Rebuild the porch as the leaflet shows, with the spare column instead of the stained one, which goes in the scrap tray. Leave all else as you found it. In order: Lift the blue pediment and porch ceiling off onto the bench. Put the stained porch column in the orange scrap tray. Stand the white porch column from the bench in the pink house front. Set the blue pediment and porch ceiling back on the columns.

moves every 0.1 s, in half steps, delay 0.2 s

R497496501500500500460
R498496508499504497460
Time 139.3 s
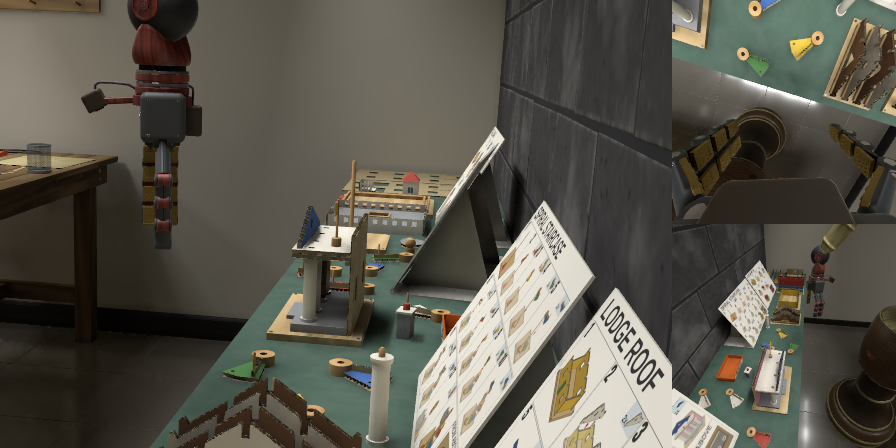C511 R446560518499600500521500402132e382411542

R502498517500510493460
R504498533501518487500
R507498544501524482500
R507498551502530478460
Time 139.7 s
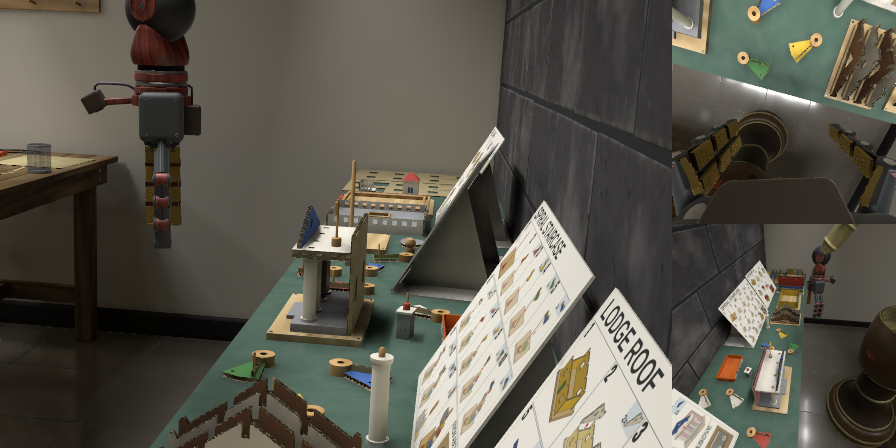C511 R447560521504600500514499401127e381410544

R509498556503532476465
R509498559503532476500
R509498559504532474500
R509498559506532474500
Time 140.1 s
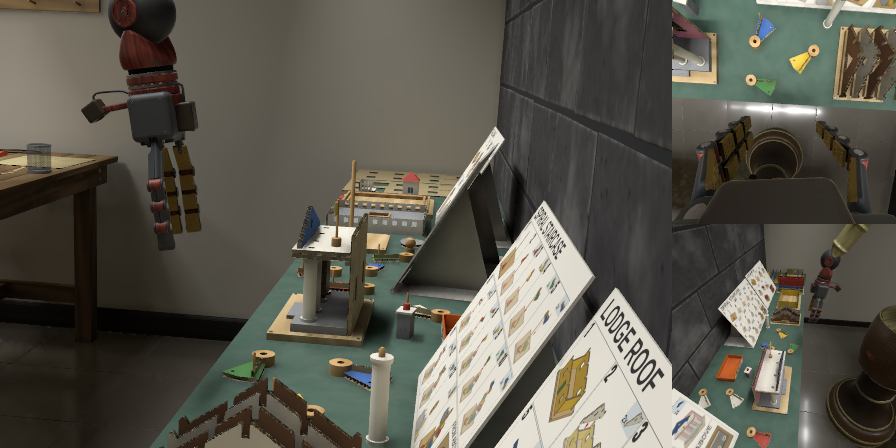C511 R449561532520598498492499400092e376408549

R509498559508532475500
R513498561510530476500
R514500564510530476500
R513498565511530474500e507500532
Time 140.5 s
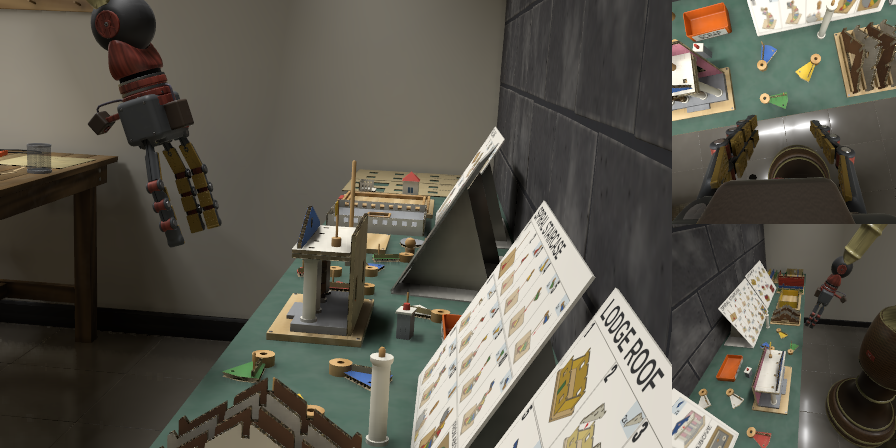C511 R452561544536593495470507405084e373407555

R511498567512530475500e505506535
R512496570515526474500e502512536
R509498571516526472500
R512498570517524471500
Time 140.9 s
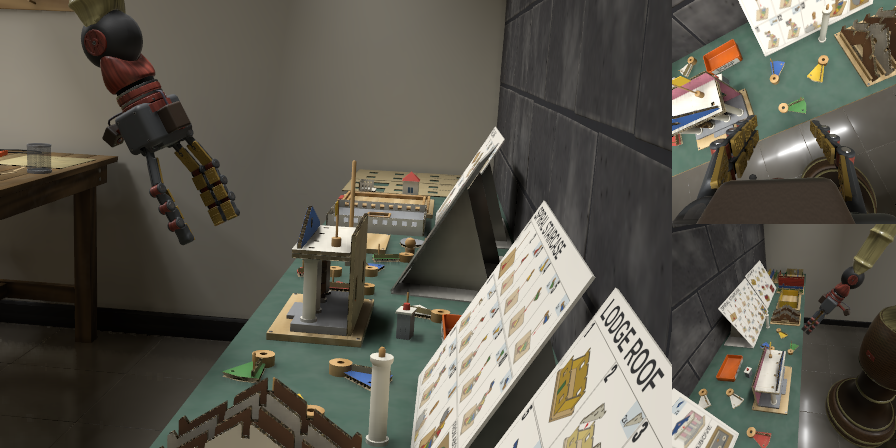C511 R455562557551586493452521415084e375407562

R512498570519524472500
R514498571519522472500
R514498571521522473500
R512500570522520471500
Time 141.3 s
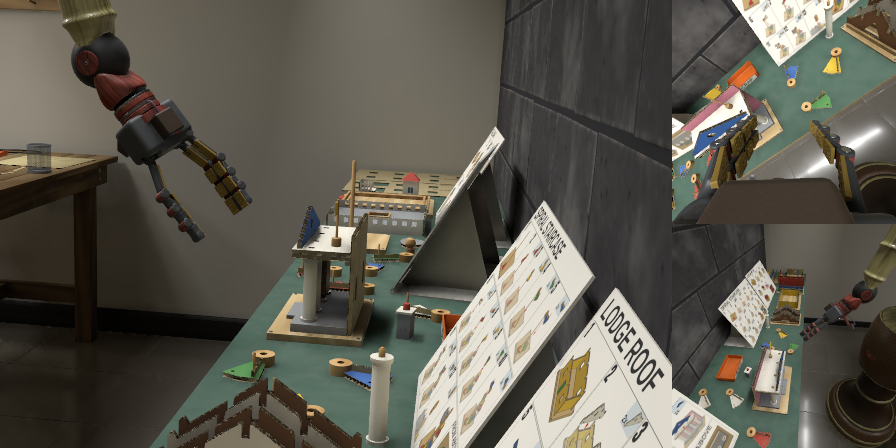C511 R458562572566575492444541428084e377411570

R511498567522518471500
R513500565523516469500
R514500564524514470500
R513502561524514470500
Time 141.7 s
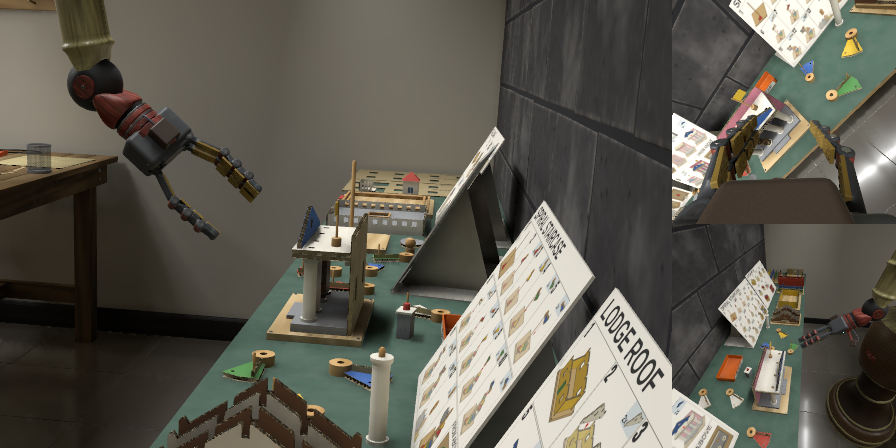C511 R461562586579561492446562444084e381419581

R515504553524514470500
R518508545524514470500
R521512540524512470500
R521514536524512468500
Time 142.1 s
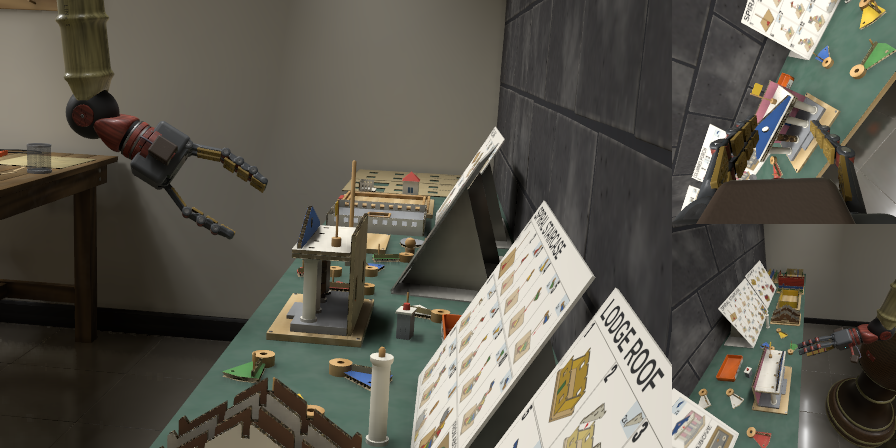C511 R464563598589545491455581462084e386430593

R520516528524512468500
R522516525524510468500
R522514525524508468500
R520514521523508469500
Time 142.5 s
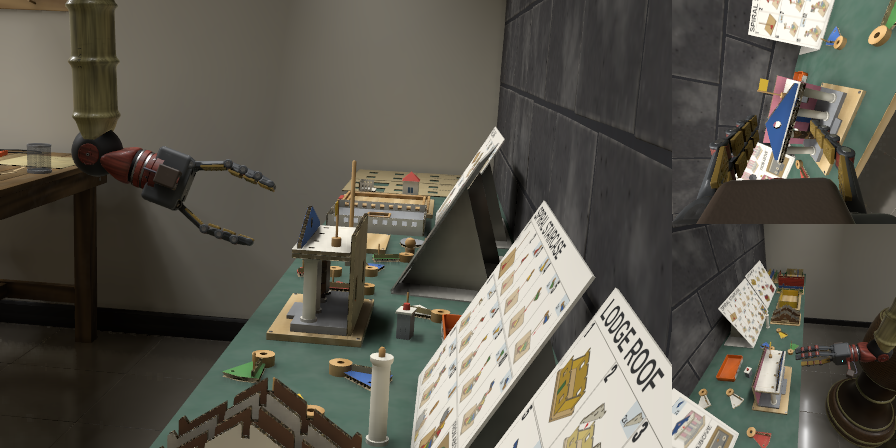C511 R470567605596525489473594480084e392446604

R517514522523506469500
R516510516520504474500
R511508513514502480500
R506502506507502488500
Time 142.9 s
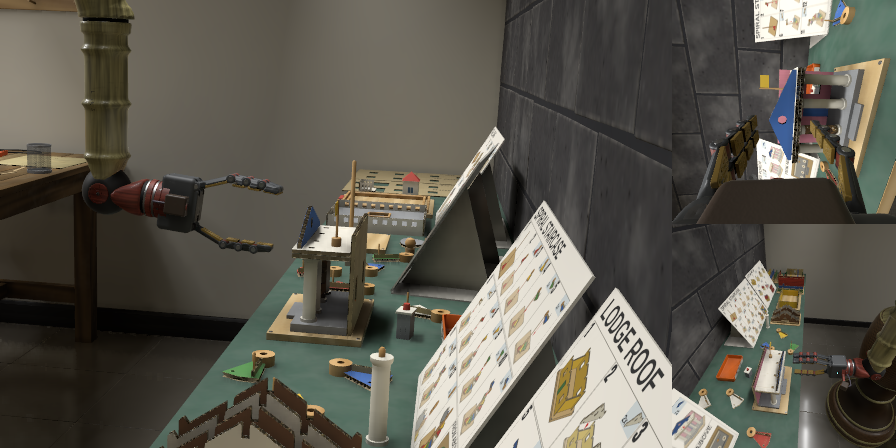C511 R474571609599507487492600497084e396462611

R500500500503500495500
hold
R498496496
hold
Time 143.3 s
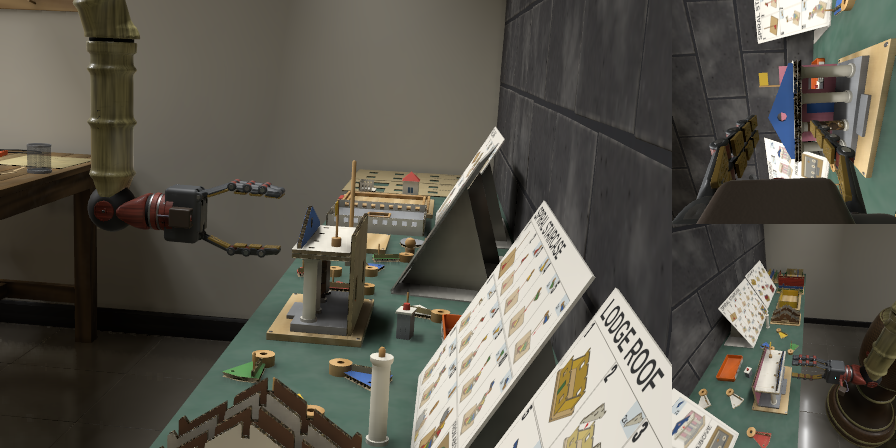C511 R475571610599502487498600500084e397466613

hold
hold
R498494496
hold
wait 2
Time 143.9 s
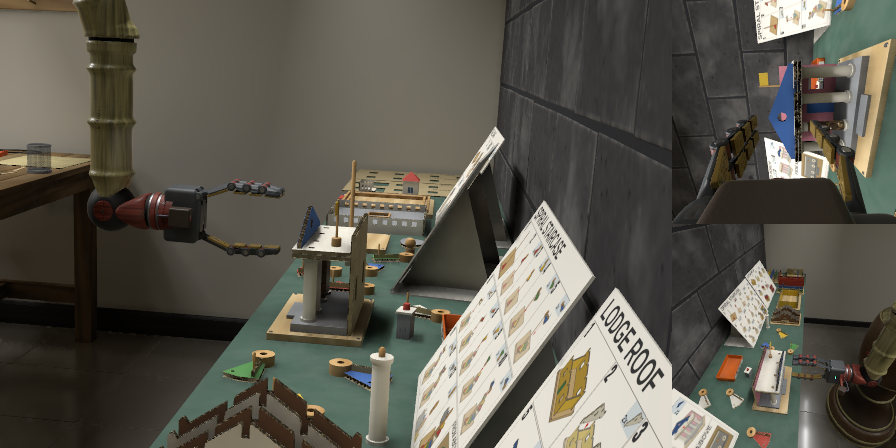C511 R475571610599502487498600500084e397465612

R514498496
R529500494
R538502490
R538502490
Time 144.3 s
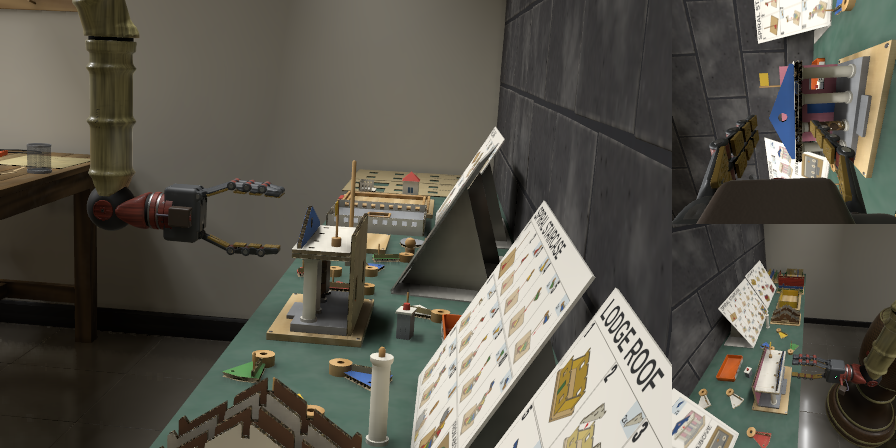C511 R476571610599502487498600500084e398466611

R533498492
R531496495500500500500
R526496495
R525496494
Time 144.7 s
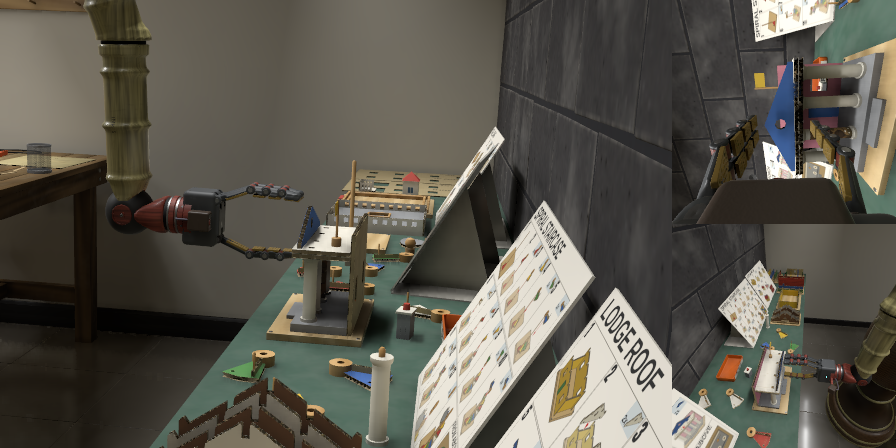C511 R484572609599502487498600500084e402467608

R515496495
hold
hold
hold
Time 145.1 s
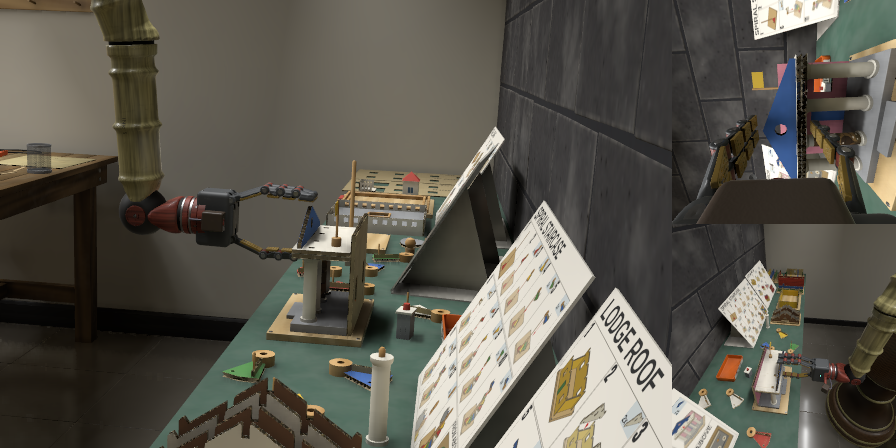C511 R489572608599502486498600500084e404467607

hold
R498498499500500500477
hold
hold
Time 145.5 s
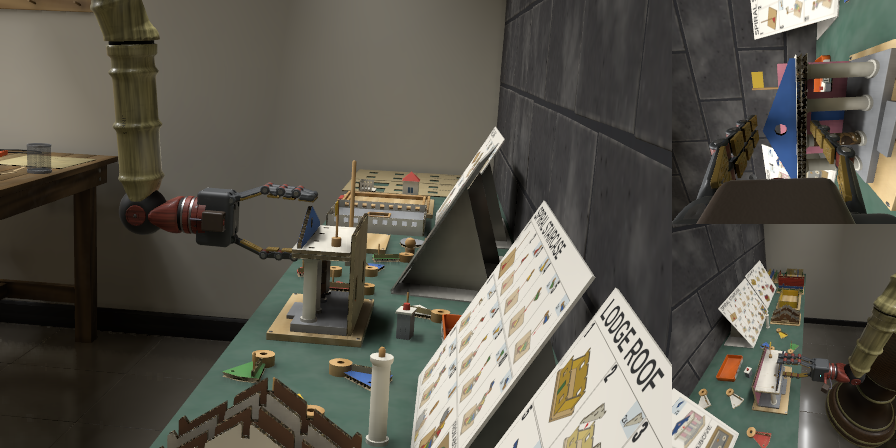C511 R489572608599502487498600500084e404467607

hold
hold
hold
R499498497
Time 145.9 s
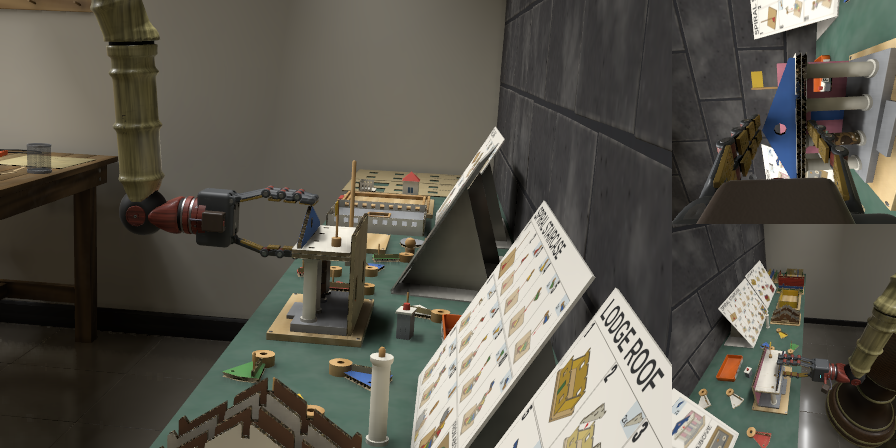C511 R489572608599502487498600500067e404467607

hold
hold
R498496496
R498486496
R497476498
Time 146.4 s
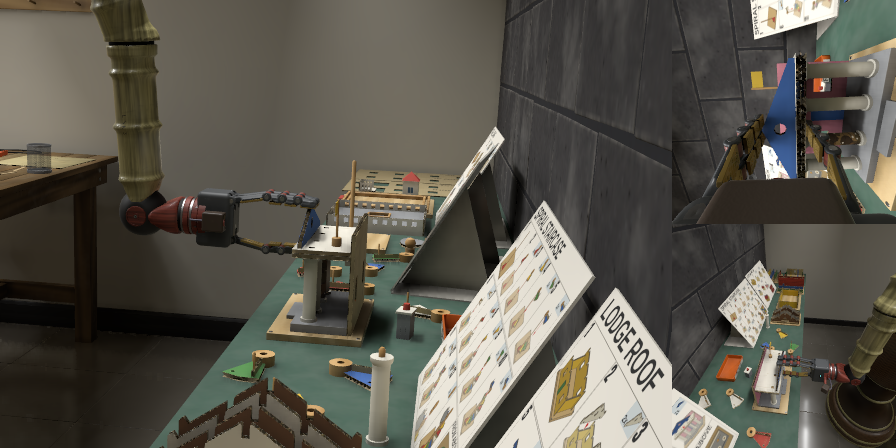C511 R489572608599502487498600500063e404467607

R491470499
R481474500
R460482504
R438490507
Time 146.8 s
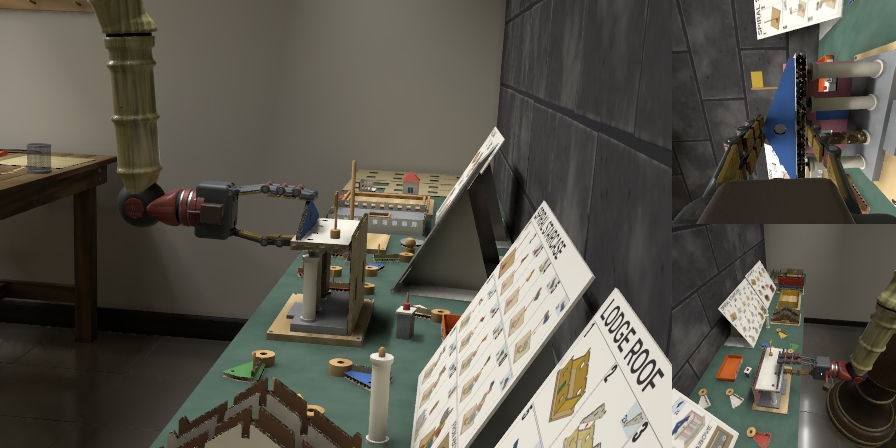C511 R487568608599502487498600500063e401463607

R411498510
R398504512
R402532509500500493500
R422562507500502488500
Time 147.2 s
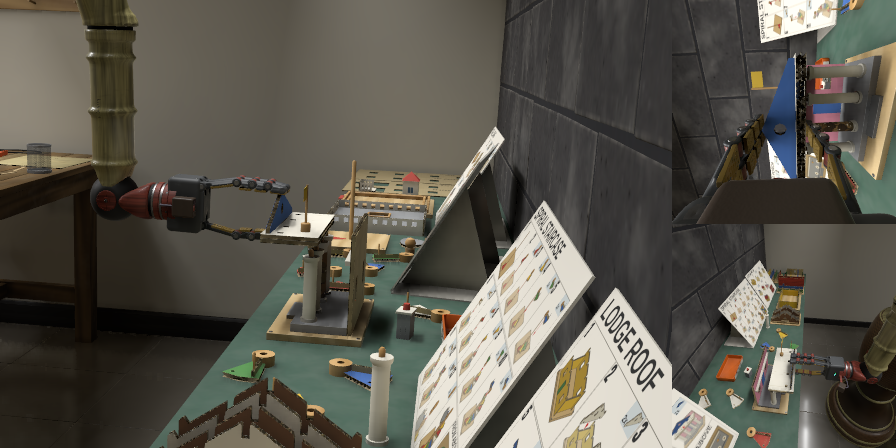C511 R470567611599503487497600500063e393461613

R454592503498502487500
R480602502497500485500
R493600496498500487500
R496588495499498490500
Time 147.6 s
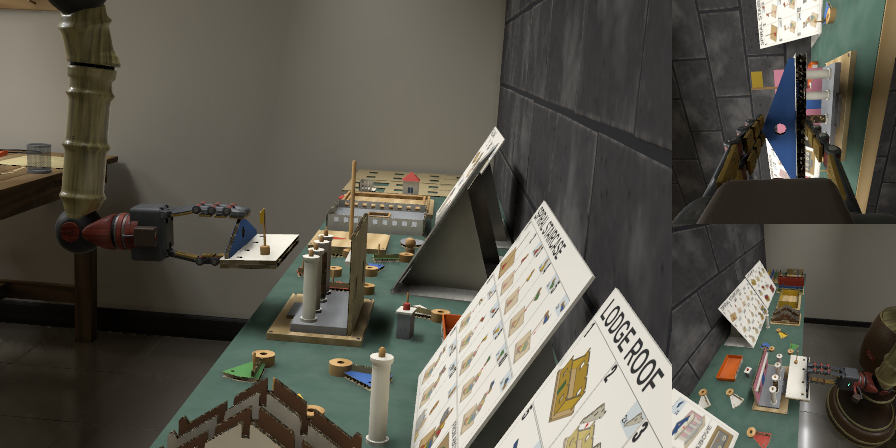C511 R460584612599493486506600499063e392484622

R498566496
R498548496
R498524499
hold
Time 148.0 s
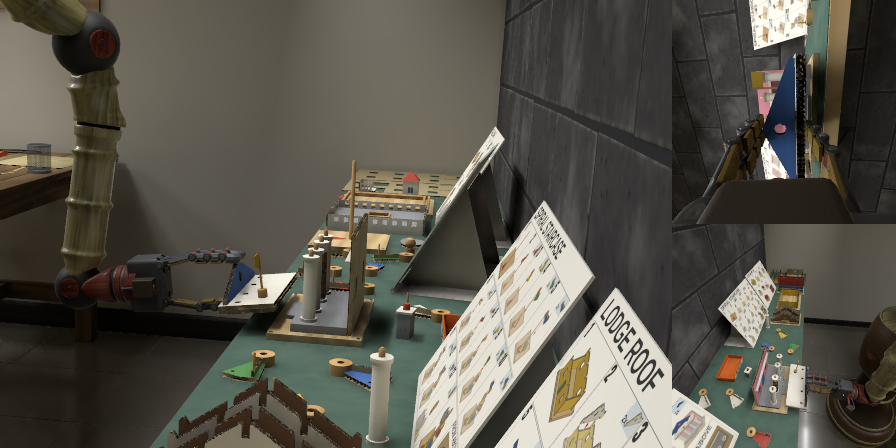C511 R460599612598488487511599498063e394503624

hold
R499496497500500500500
hold
hold
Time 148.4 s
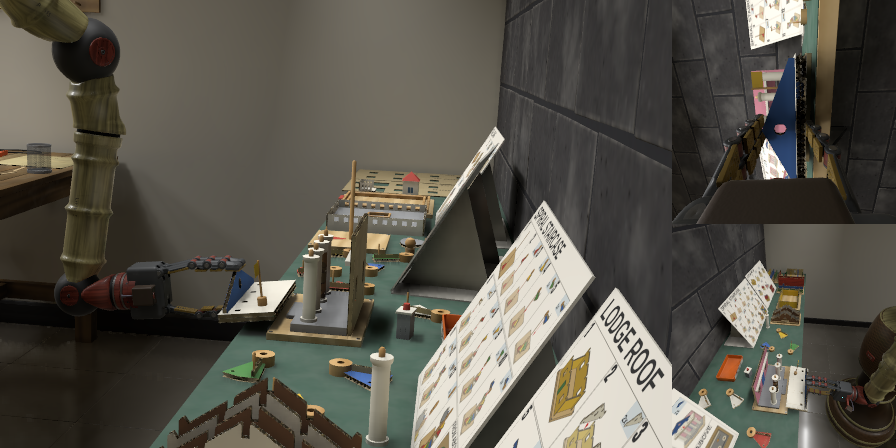C511 R459601612598489487511599498063e394504624

hold
R498502499499500497500
R498508499500500493500
R497512498500500493500
R498510499500500493500
R497510498500500493500
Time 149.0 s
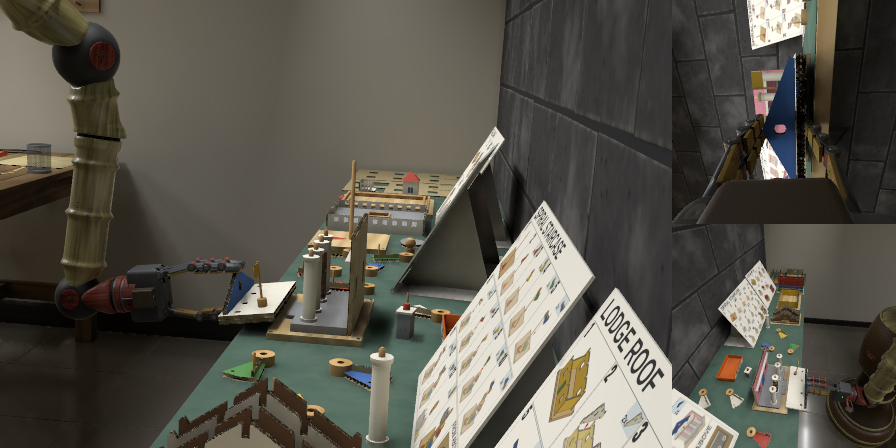C511 R459602612598486487514599498063e394508624

R498512496501500491500
R498512496500500493500
R499510497500500493500
R498504499
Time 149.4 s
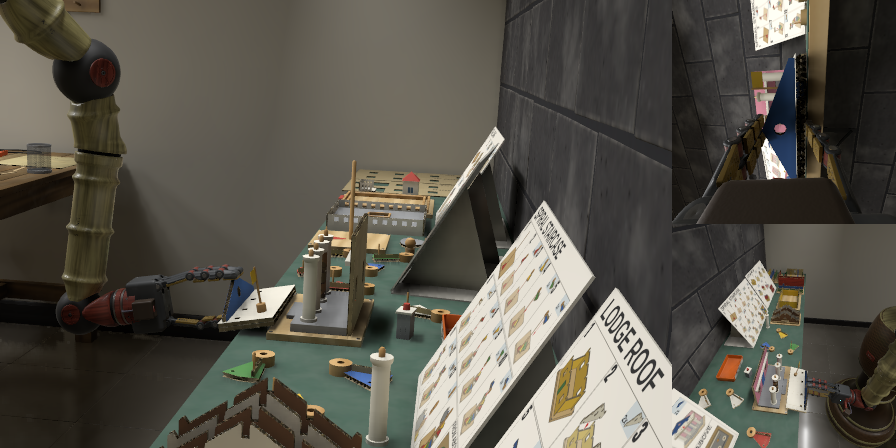C511 R459605612597480486519598497063e394515623

hold
hold
R499498497500500500521
hold
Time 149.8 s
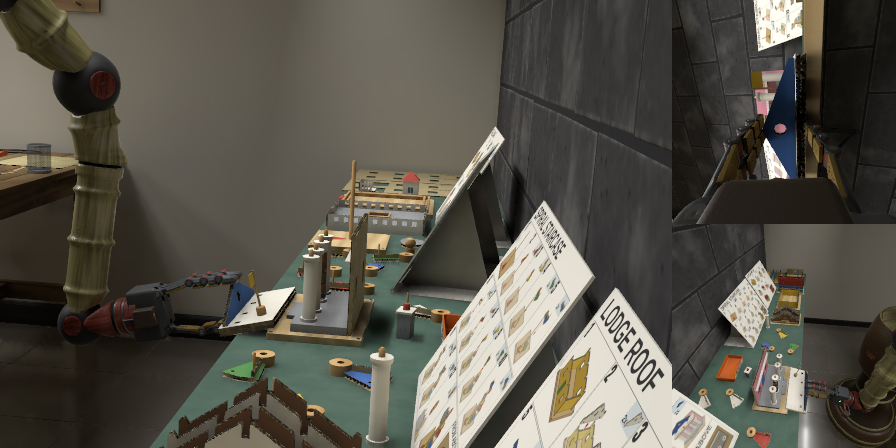C511 R459606612597478487522598497063e394517623

hold
hold
hold
hold
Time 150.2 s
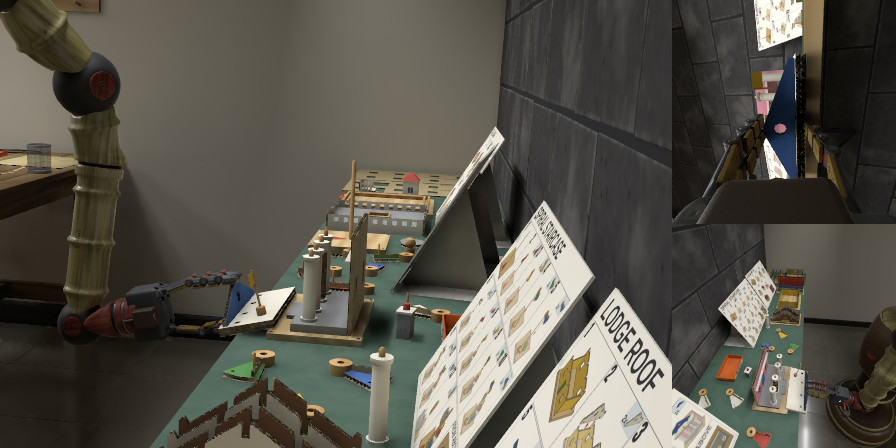C511 R459607612597478487522597497066e394518623

hold
hold
R496496500
R481500500
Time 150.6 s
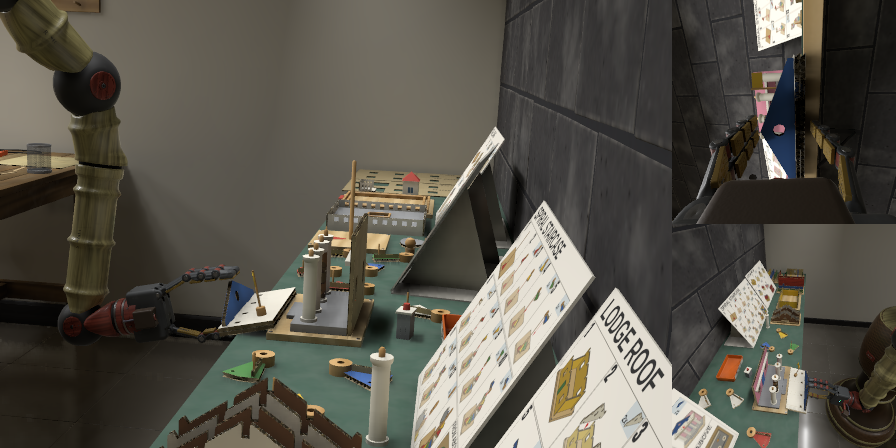C511 R459607612597478487522598497084e394517623

R464504502
R456508504
R460506504
R476502502
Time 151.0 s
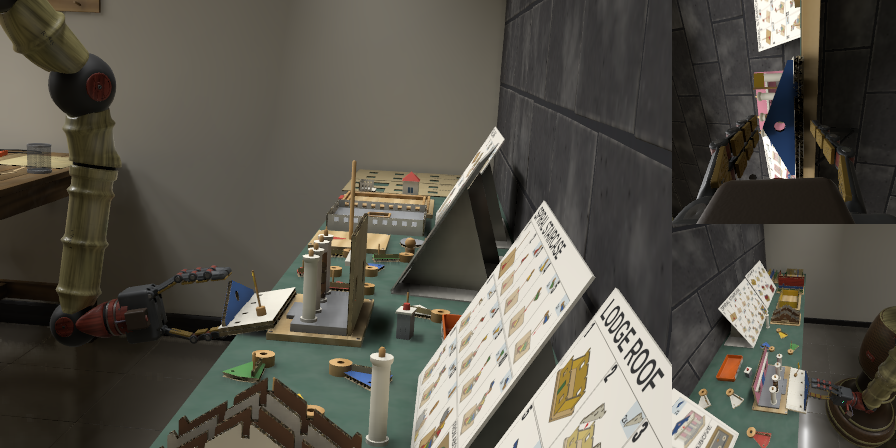C511 R453608613597478487522598497084e390519626

hold
hold
hold
R498492499494498503460
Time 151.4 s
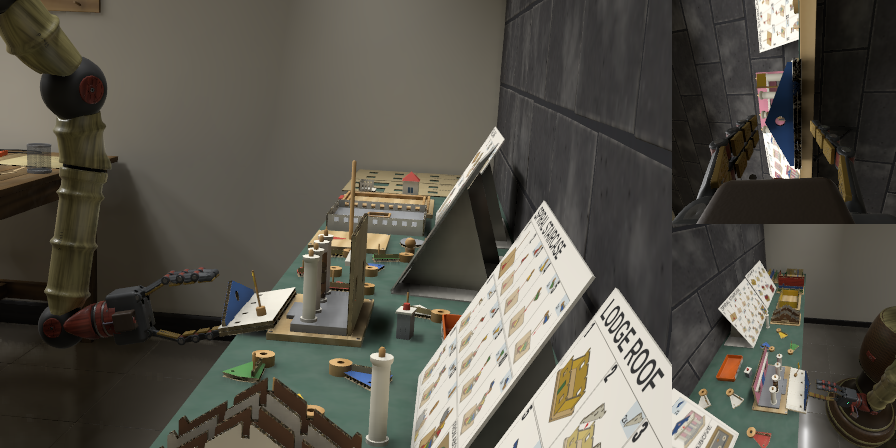C511 R451609613597478487522598497084e388520627

R497486501486498508460
R497480501478496513460
R496476502472494516500
R495474501467494517460
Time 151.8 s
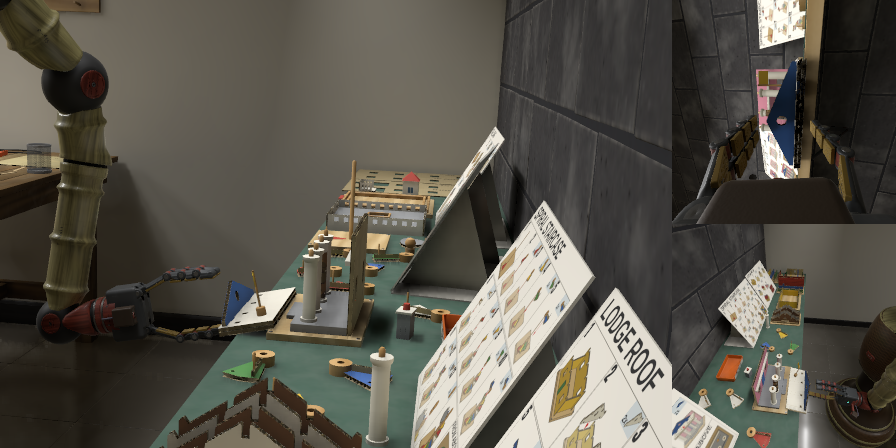C511 R450607614598482490517598488083e388515627

R496474502465496516460
R495474504465496516500
R495472504467494517500
R495472504466494519500
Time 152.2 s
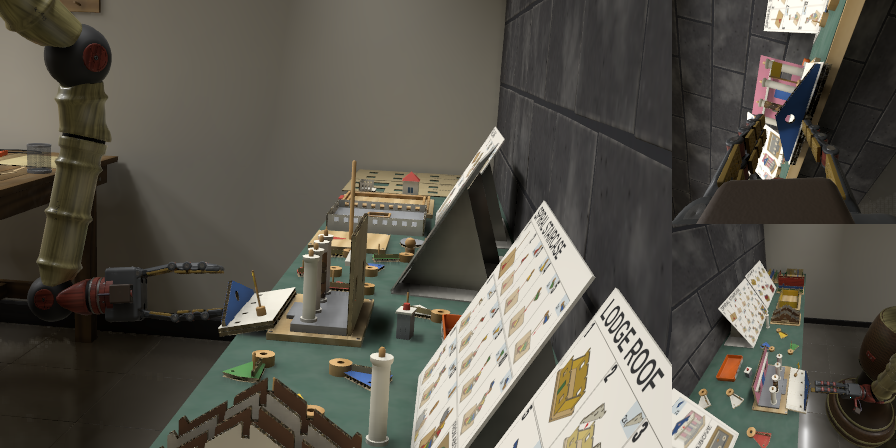C511 R450602615600493497505593465051e390503627

R496472502464494518500
R496472502465494516500
R496472502467494517500
R496472502466496519500
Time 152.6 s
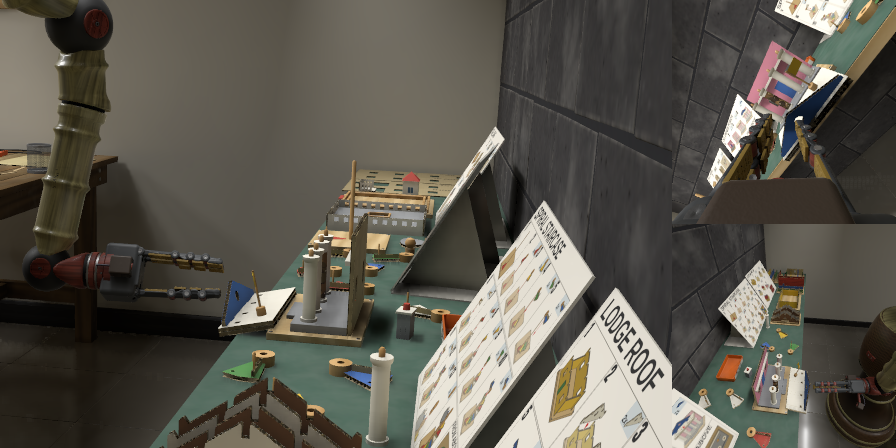C511 R449597616600506502496582442036e391490626

R496472502466496519500
R496472502467494517500
R501474503467494517500
R512474503464494518500
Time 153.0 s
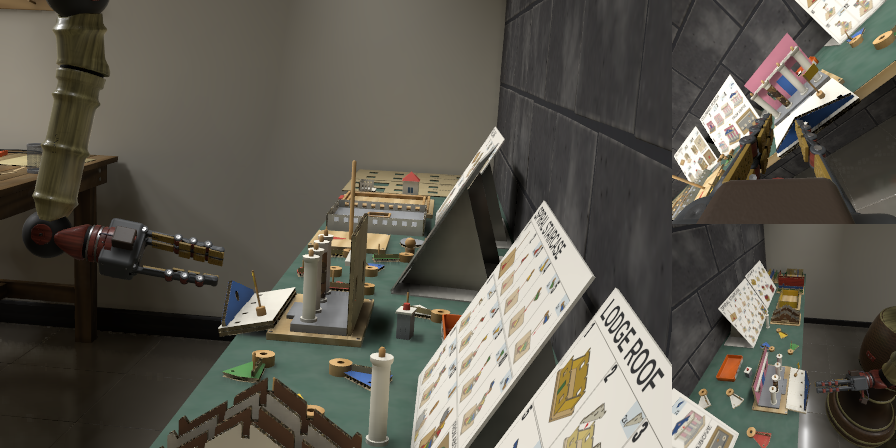C511 R448592616598520502489564424036e390474625

R527474502464496518500
R545474499466496519500
R561476499466494519500
R580476498466494519500
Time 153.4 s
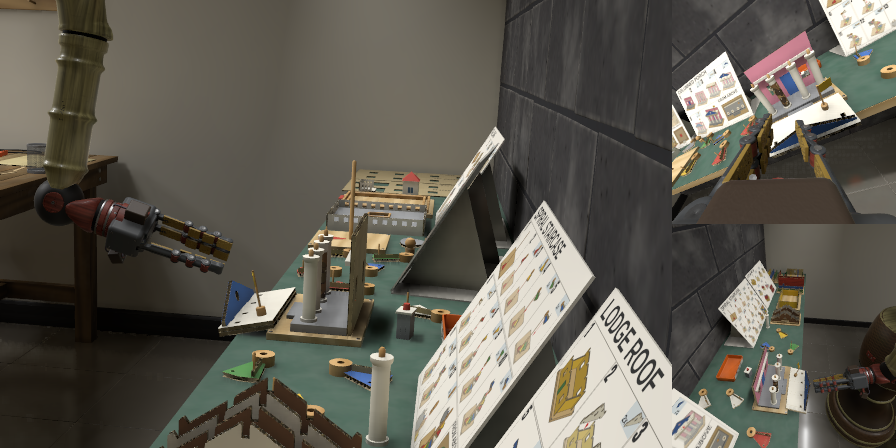C511 R453588617594533499485540410036e391460620

R592478498466496519500
R596478499467496517500
R590480497469494517500
R571482498476496514500
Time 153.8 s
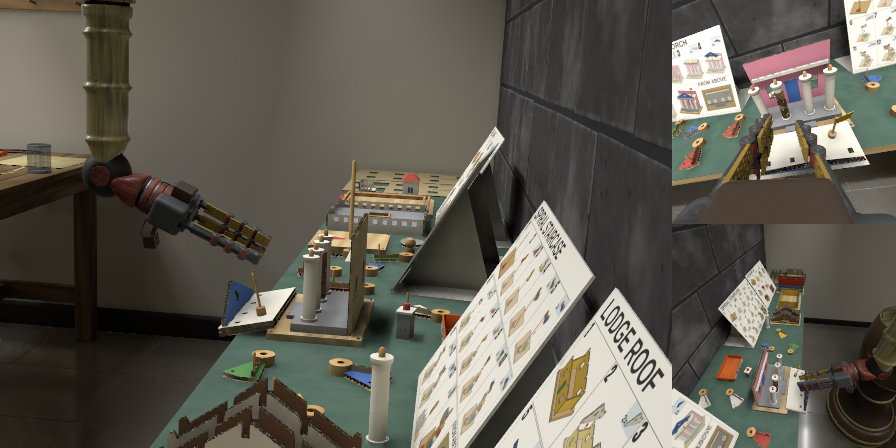C511 R472584617589545493485514402036e397450612

R549484496483498509500
R522490499491498504500
R505494499
hold
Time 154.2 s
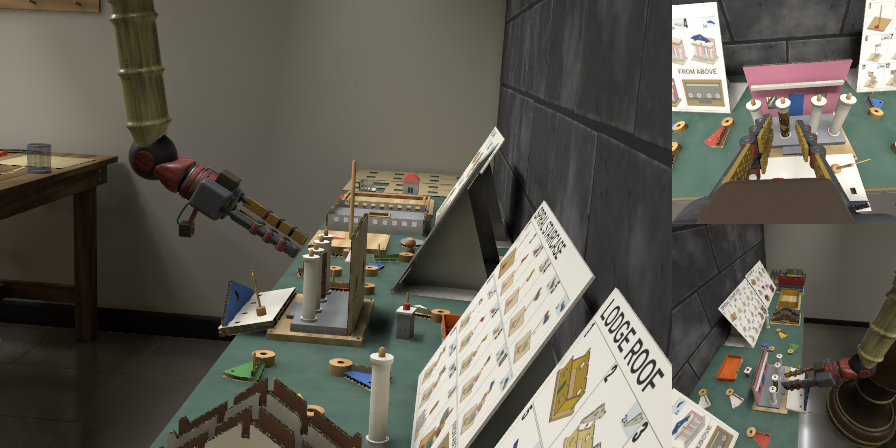C511 R483582617586550488487500401036e400446609

hold
R513504494
R527512493
R537518492
